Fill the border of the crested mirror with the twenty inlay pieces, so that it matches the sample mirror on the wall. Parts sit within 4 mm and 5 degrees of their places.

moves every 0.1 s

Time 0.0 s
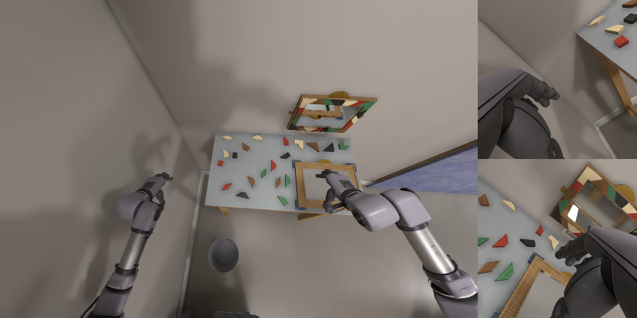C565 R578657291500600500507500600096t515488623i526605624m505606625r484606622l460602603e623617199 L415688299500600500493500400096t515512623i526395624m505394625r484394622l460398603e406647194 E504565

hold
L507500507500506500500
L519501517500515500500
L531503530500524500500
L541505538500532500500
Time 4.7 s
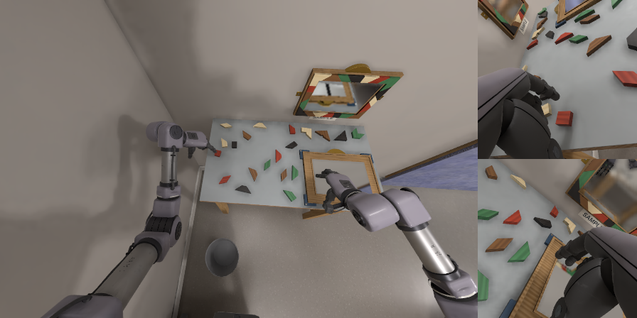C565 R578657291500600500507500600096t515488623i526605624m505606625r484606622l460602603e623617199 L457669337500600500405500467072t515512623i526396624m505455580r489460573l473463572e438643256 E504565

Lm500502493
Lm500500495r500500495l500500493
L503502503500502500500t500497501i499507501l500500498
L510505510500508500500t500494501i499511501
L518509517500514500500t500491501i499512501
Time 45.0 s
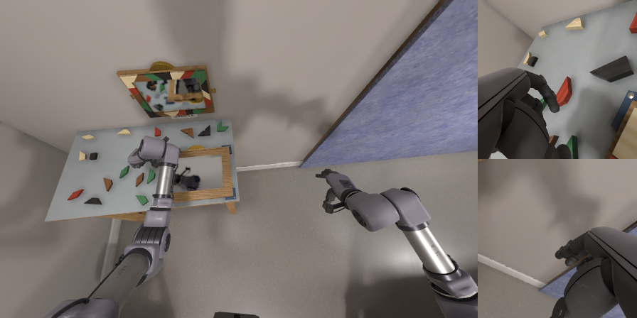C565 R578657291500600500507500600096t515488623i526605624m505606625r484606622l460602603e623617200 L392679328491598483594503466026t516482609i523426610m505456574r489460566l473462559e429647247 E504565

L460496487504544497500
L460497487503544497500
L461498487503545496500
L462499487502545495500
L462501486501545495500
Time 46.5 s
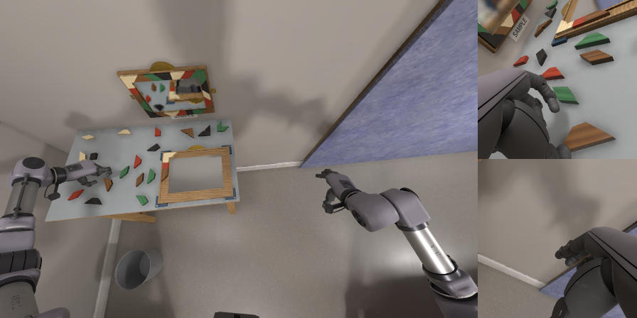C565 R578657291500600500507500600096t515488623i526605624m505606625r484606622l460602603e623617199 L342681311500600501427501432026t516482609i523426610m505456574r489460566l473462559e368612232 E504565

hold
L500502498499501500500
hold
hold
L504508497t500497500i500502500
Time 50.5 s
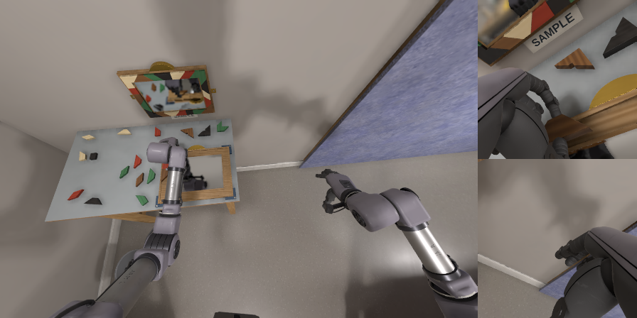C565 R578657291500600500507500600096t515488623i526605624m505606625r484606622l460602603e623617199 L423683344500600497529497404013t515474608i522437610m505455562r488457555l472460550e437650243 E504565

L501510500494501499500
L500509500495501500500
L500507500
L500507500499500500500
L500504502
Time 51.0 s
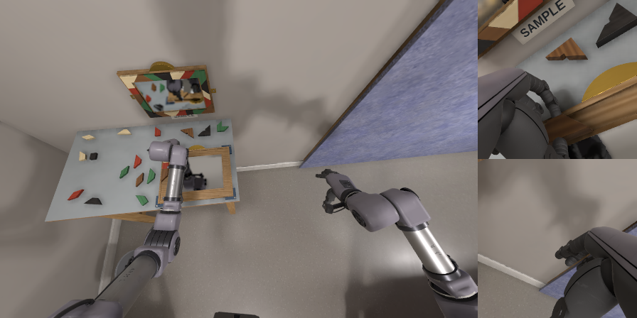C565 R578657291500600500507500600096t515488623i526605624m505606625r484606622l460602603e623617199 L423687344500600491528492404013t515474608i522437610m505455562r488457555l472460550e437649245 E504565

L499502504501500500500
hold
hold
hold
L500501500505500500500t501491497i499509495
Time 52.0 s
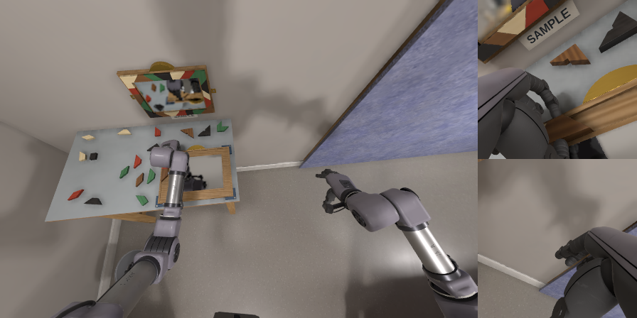C565 R578657291500600500507500600096t515488623i526605624m505606625r484606622l460602603e623617199 L423688345499600502528502404016t515476608i522436610m505455562r488457555l472460550e437650240 E504565

L500496500t500504500i500497499
L499491500t500507501i501491499m500501503r500501503l500501502
L496486500499500500500t500508500i501489500m500502507r500501505l501502505
L493484499498500500500t500504500i501493501m500501508r500501505l501502506
L494488500t500500499m500501507r500501506l500502506
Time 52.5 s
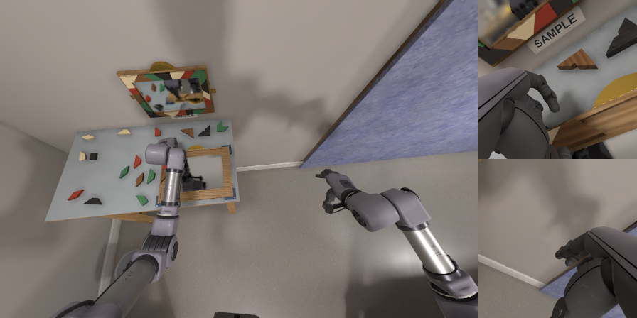C565 R578657291500600500507500600096t515488623i526605624m505606625r484606622l460602603e623617199 L421682344499600500528501404028t515484608i523425610m505457570r488459560l473462556e436650241 E504565

L498496500t500498500m500500505r500501505l500501504
Lr500501504
Lm500499502l500500501
Lr500500501l500500501
Lm500500501r500500501
L493498497500494500500
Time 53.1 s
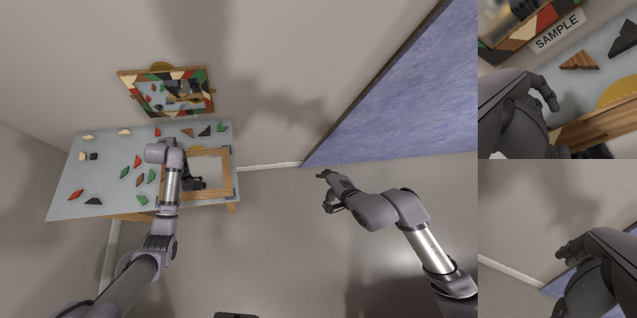C565 R578657291500600500507500600096t515488623i526605624m505606625r484606622l460602603e623617199 L420682344499600500529500404026t515482609i523425610m505456574r489460566l473463559e435650242 E504565

L479496491500485500500
L464494485500476500500
L452492479500467500500
L447493477499462500500
L444494477499460500500
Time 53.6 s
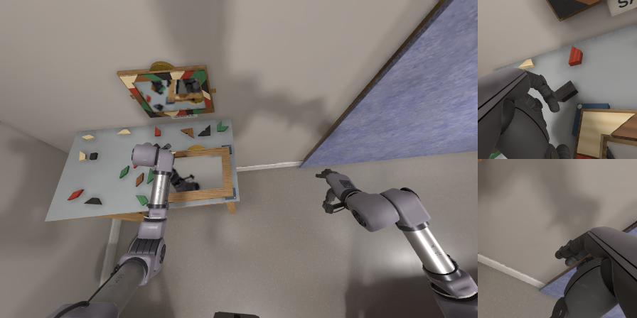C565 R578657291500600500507500600096t515488623i526605624m505606625r484606622l460602603e623617200 L398679335500600500574499433026t515482609i523425610m505457574r489460566l473463560e426650239 E504565

L444497477500460500500
L445501476500460501500
L446504476499460501500
L445507477499459500500
L450507479500463500500
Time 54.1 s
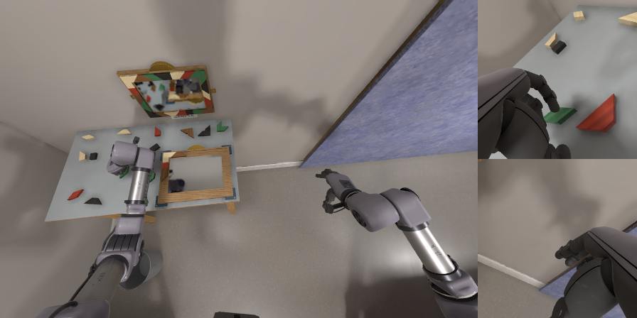C565 R578657291500600500507500600096t515488623i526605624m505606625r484606622l460602603e623617199 L369680323501600500600499500026t515482609i523425610m505457574r489460566l473463560e411644242 E504565

L459507482499470501500
L473505487499479501500
L488502495
L498501499
hold
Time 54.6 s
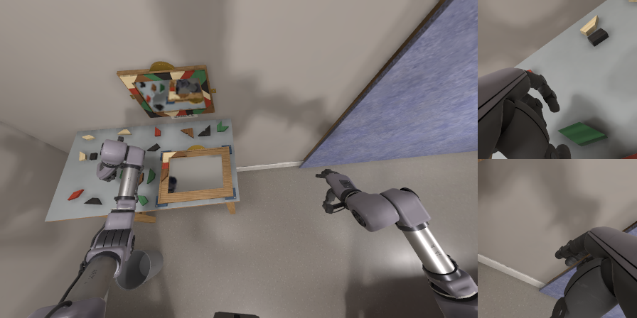C565 R578657291500600500507500600096t515488623i526605624m505606625r484606622l460602603e623617199 L360682319500600500597500524026t515482609i523425610m505457574r489460566l473463560e405641245 E504565

hold
hold
hold
L501500500
hold
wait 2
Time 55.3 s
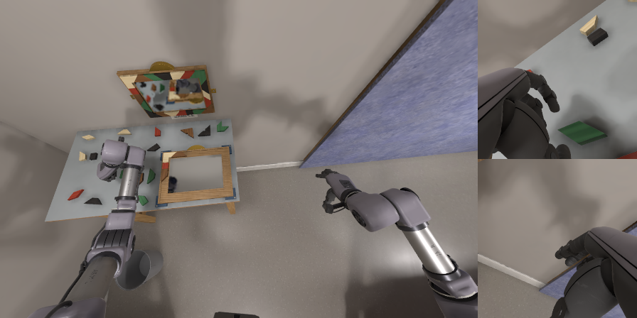C565 R578657291500600500507500600096t515488623i526605624m505606625r484606622l460602603e623617199 L360682319500600500597500523026t515482609i523425610m505457574r489460566l473463560e405641245 E504565

L498509505t500496500i500504500
L497517508t500494500i499505500
L498518508i499506500
L498515504i499506500
L499513501i499506500
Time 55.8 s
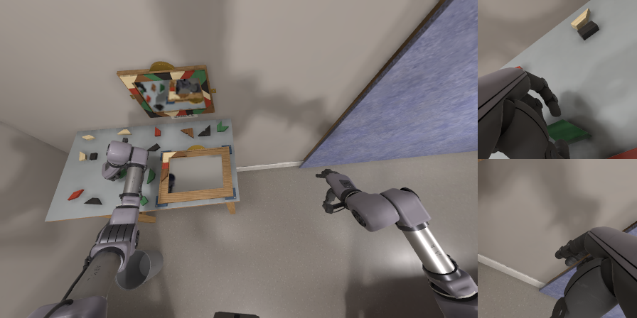C565 R578657291500600500507500600096t515488623i526605624m505606625r484606622l460602603e623617199 L359689321500600500597500524016t516476609i523433610m505457574r489460566l473463560e408640248 E504565

L500510500t500499500i500506500
L500506500t500498500i500506500
Lt500501500i500501499
L500501500t501496498i500504497m500500498r500500499l500500499
Lt501491497i499508495m500500497r500500497l500500497
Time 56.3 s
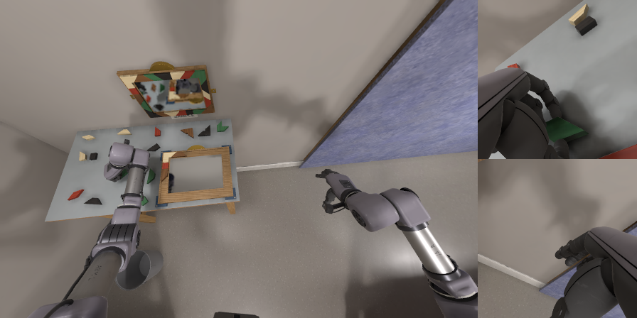C565 R578657291500600500507500600096t515488623i526605624m505606625r484606622l460602603e623617199 L359692321500600500597500523014t516475608i522437609m505457573r489460565l473463559e408640249 E504565

Lt501488496i499510495m500500497
Lt501490497m500500497r500500497
L500499500t501489496i499512494m500500497r500500497l500500498
L500493500m500500497l500500498
L501486500500501500500t502489496i499513494m500500497r500500497l500500498
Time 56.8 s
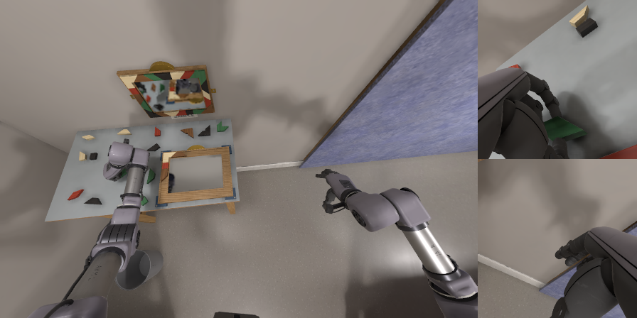C565 R578657291500600500507500600096t515488623i526605624m505606625r484606622l460602603e623617199 L359690321500600500597500523012t515474608i522437610m505456568r489460561l473463555e408640249 E504565

L510479503500506500500m500500497r500499497l500500498
L522476507500513500500
L539478513500522499500m500500497r500499497l500499498
L551483517500530499500
L558489519499534500500
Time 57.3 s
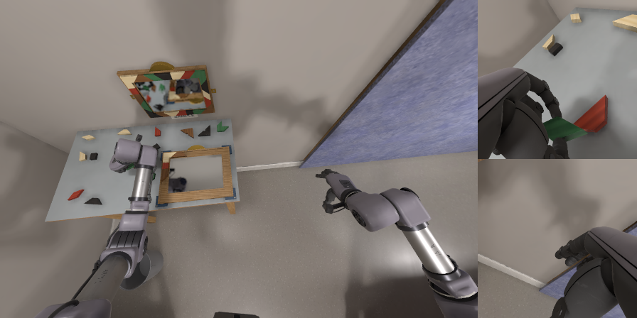C565 R578657291500600500507500600096t515488623i526605624m505606625r484606622l460602603e623617199 L377679327500600500599500486012t515474608i522437610m505456564r488458556l473462553e413644244 E504565

L559493519500534500500m500499498r500499499l500499499
L558497519500534500500
L557499519500534500500
L558502520500535499500r500499500l500499499
L558505520501535499500
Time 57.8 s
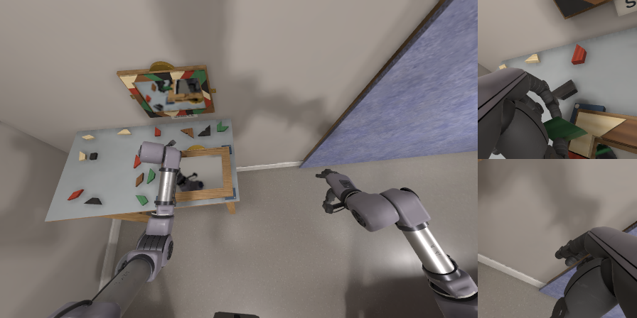C565 R578657291500600500507500600096t515488623i526605624m505606625r484606622l460602603e623617200 L405678336499600499576500435013t515474608i522437610m505455563r488457556l472461552e432650242 E504565

L559507520501534499500
L557509518500533499500
L549509516500529499500
L538507513501522499500
L520504507501512499500
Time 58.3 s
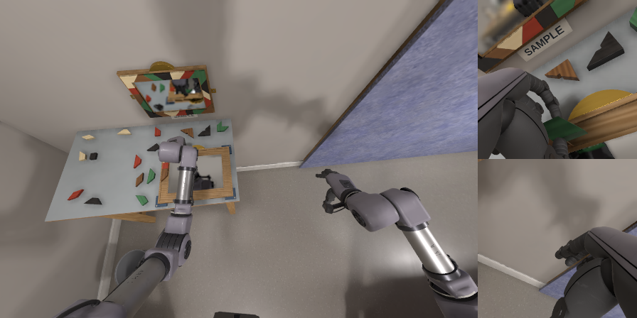C565 R578657291500600500507500600096t515488623i526605624m505606625r484606622l460602603e623617199 L433682345499600500529500404013t515474608i522437610m505455563r488457556l472460551e446649243 E504565

L507502503
hold
hold
L500505500504500500500
L500509500508500501500
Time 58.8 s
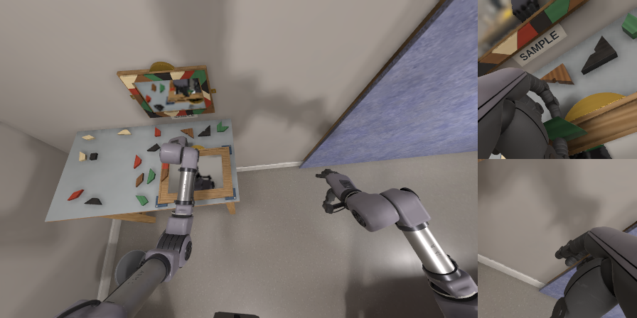C565 R578657291500600500507500600096t515488623i526605624m505606625r484606622l460602603e623617199 L434683346499600504528504404013t515474608i522437610m505455563r488457556l472460551e447650242 E504565

L501511499508499501500
L501509499506499501500
L500508501
L499507500
L500505498
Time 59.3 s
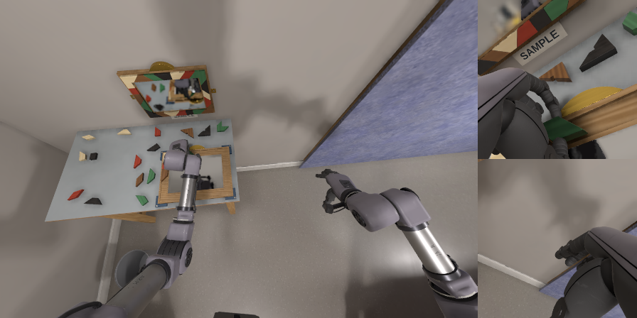C565 R578657291500600500507500600096t515488623i526605624m505606625r484606622l460602603e623617199 L434687346498599511529511405013t515474608i522437610m505455563r488457556l472460551e447651237 E504565

L500502496
hold
L500501499
hold
hold
L500501501494500499500t501495498i499507497
